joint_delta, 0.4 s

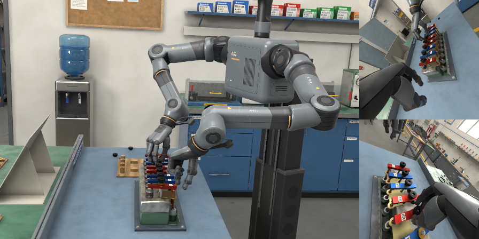R joints 71 52 -112 119 10 -50 99, 465 -33 177, 0 -1 -100, 92 40 0, 25, tips 17 26 123, 25 68 125, 6 68 125, -13 41 64. L joints 15 65 -24 103 90 -58 -60, 539 299 217, 17 4 -98, -25 97 0, 13, tips 16 -26 123, 25 -67 125, 6 -43 74, -13 -40 67. Torso joints 890. Base. Camera 1129 1417 719, -44 -87 -23, -89 45 5

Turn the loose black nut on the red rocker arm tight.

R635506370401522937202501t500499500i500499500m500500500r500500502 L500499499498500500498501t500500500i500500500m500500500r500500500 T501 B500500500
